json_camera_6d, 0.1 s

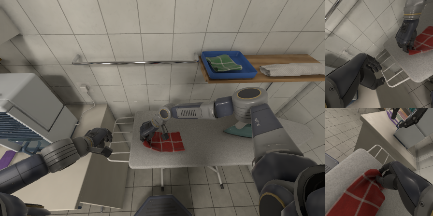R -71 173 721, 7 63 77, -99 13 -2, 0, tips 20 59 119, 21 73 125, 4 44 124, -12 57 121, -27 60 109. L -244 162 574, 0 61 79, -7 79 -61, 24, tips 15 -27 124, 21 -67 125, 4 -67 126, -13 -67 121, -28 -69 109. Base. Camera 1586, 0 -64 -77
{"right": {"position": [-0.071, 0.173, 0.721], "rotation": [0.112, 0.761, -0.639, -0.991, 0.131, -0.018], "gripper": 0.000, "thumb": [0.020, 0.059, 0.119], "index": [0.021, 0.073, 0.125], "middle": [0.004, 0.044, 0.124], "ring": [-0.012, 0.057, 0.121], "little": [-0.027, 0.060, 0.109]}, "left": {"position": [-0.244, 0.162, 0.574], "rotation": [0.998, 0.053, -0.042, -0.067, 0.787, -0.613], "gripper": 0.024, "thumb": [0.015, -0.027, 0.124], "index": [0.021, -0.067, 0.125], "middle": [0.004, -0.067, 0.126], "ring": [-0.013, -0.067, 0.121], "little": [-0.028, -0.069, 0.109]}, "base": [0.000, 0.000, 0.000]}

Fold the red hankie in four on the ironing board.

{"right": {"position": [-0.064, 0.167, 0.713], "rotation": [0.095, 0.760, -0.643, -0.991, 0.135, 0.014], "gripper": 0.000, "thumb": [0.017, 0.062, 0.118], "index": [0.021, 0.070, 0.124], "middle": [0.005, 0.041, 0.122], "ring": [-0.012, 0.057, 0.121], "little": [-0.027, 0.059, 0.109]}, "left": {"position": [-0.243, 0.162, 0.574], "rotation": [0.998, 0.053, -0.042, -0.067, 0.787, -0.614], "gripper": 0.025, "thumb": [0.015, -0.027, 0.124], "index": [0.021, -0.067, 0.125], "middle": [0.004, -0.067, 0.126], "ring": [-0.013, -0.067, 0.121], "little": [-0.028, -0.069, 0.109]}, "base": [0.000, 0.000, 0.000]}
